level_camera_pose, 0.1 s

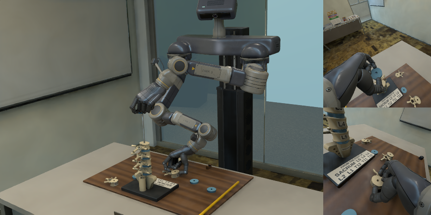R 14 760 1639, -22 90 -36, -92 -7 39, 24, tips 17 20 107, 17 74 108, 6 44 74, -10 40 66, -22 39 59. L -104 438 1524, -27 91 32, 77 0 64, 18, tips 17 -24 106, 17 -69 108, 6 -45 62, -10 -43 56, -22 -42 51. Base. Camera 780, -2 27 96, 100 6 0
R503690660478590464408493539024t500500500i500500500m500500500r500500500l500500500 L474610631473591532577500564018t500500500i500500500m500500500r500500500l500500500 B500500500

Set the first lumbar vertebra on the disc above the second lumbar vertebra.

R504690660478590464408494539019t501503500i501497500m500500499l501499500 L474615631473591532577500564003t500495498i501507498r500501500
